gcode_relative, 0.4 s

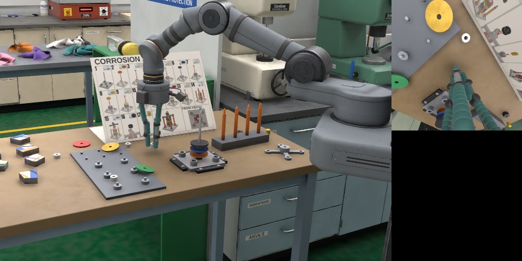R 683 -81 832, 0 1 -100, 80 -60 -1, 18. Camera -2 1298 1401, 34 -88 -32, -93 -37 3

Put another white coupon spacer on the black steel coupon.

G91 G1 X-27.3 Y2.8 Z84.3 A0.0 B0.0 C0.0 S10.4
